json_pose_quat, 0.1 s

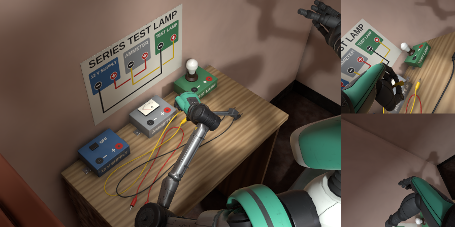R 513 -148 503, 86 50 12, 51 -80 -32, 96, tips 15 -12 123, 21 106 124, 4 106 125, -13 107 122, -28 104 102. L 591 179 109, 35 15 -92, -94 11 -34, 1, tips 18 -35 106, 19 -56 108, 6 -45 63, -10 -43 56, -22 -42 51. Base. Camera -260 510 1153, 62 -20 -76, -32 -95 -1
{"right": {"position": [0.513, -0.148, 0.503], "rotation": [0.310, -0.659, -0.065, -0.682], "gripper": 0.096, "thumb": [0.015, -0.012, 0.123], "index": [0.021, 0.106, 0.124], "middle": [0.004, 0.106, 0.125], "ring": [-0.013, 0.107, 0.122], "little": [-0.028, 0.104, 0.102]}, "left": {"position": [0.591, 0.179, 0.109], "rotation": [0.184, -0.665, 0.721, -0.064], "gripper": 0.001, "thumb": [0.018, -0.035, 0.106], "index": [0.019, -0.056, 0.108], "middle": [0.006, -0.045, 0.063], "ring": [-0.010, -0.043, 0.056], "little": [-0.022, -0.042, 0.051]}, "base": [0.000, 0.000, 0.000]}

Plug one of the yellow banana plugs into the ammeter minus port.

{"left": {"position": [0.587, 0.206, 0.124], "rotation": [0.265, -0.582, 0.768, -0.025], "gripper": 0.000, "thumb": [0.019, -0.045, 0.101], "index": [0.021, -0.046, 0.102], "middle": [0.006, -0.045, 0.062], "little": [-0.022, -0.042, 0.050]}}
